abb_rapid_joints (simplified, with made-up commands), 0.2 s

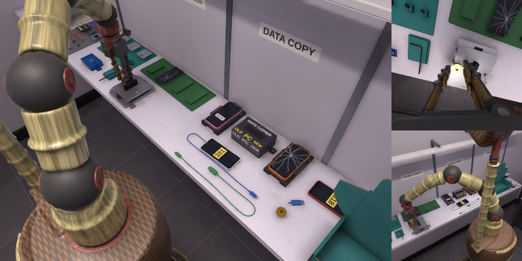R joints -49 22 35 73 0 50 -147, 452 486 957, 0 -1 -100, 29 -96 1, 36. Torso joints 246. Camera 9 -447 1723, 43 49 -75, 71 -70 -5
MoveAbsJ [-49.1,22.2,34.7,73.1,-0.2,50.1,-147.4], v10, fine, tool0;
g_MoveTo 36.2;
Set_torso [245.8];

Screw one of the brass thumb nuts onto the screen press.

MoveAbsJ [-49.0,22.1,34.6,73.2,-0.2,50.1,-159.5], v10, fine, tool0;
g_MoveTo 22.3;
